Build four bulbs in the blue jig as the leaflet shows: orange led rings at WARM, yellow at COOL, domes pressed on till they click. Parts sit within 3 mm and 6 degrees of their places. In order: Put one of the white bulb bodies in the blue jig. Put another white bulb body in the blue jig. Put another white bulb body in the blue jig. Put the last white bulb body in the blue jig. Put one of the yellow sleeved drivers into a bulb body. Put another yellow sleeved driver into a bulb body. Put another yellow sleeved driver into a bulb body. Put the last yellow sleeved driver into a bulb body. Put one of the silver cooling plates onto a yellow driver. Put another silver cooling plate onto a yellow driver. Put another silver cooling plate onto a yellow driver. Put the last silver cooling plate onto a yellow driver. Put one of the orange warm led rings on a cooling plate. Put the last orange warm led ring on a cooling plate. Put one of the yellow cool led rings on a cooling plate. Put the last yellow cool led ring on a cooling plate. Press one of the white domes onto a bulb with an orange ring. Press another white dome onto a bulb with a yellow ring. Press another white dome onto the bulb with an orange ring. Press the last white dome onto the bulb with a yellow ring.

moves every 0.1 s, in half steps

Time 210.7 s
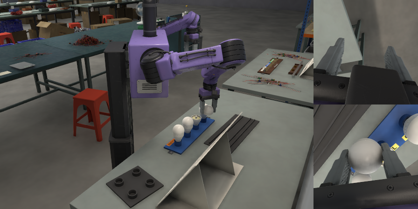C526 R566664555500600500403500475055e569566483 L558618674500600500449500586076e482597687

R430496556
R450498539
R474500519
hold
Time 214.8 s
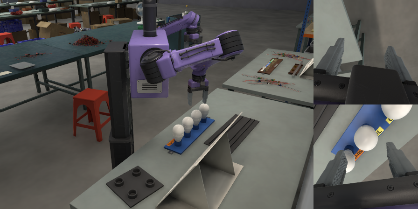C526 R555653563500600501403501475072e568559490 L558618674500600500449500586076e482597687

R500406500e478452477
R500434500
R500464502
hold
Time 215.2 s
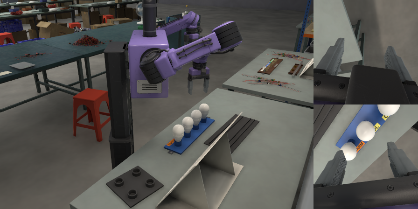C526 R555640563500600500403500475075e565552486 L557618674500600500449500586076e482597687

hold
hold
R500500498
hold
hold
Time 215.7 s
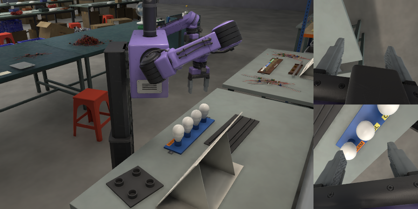C526 R555639563500600500403500475075e564552486 L558618674500600500449500586076e482597687

hold
hold
hold
hold
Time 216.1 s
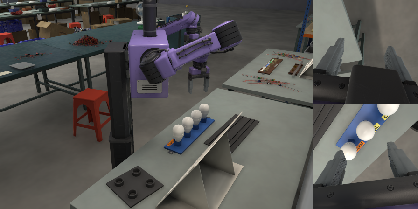C526 R555639563500600500403500475075e564552486 L558618674500600500449500586076e482597687

R500500500
hold
hold
hold
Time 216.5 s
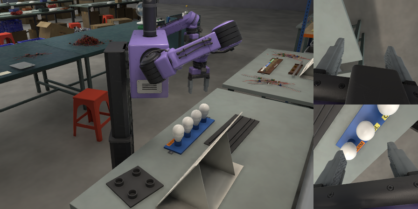C526 R555639563500600500403500475075e564552486 L558618674500600500449500586076e482597687

done
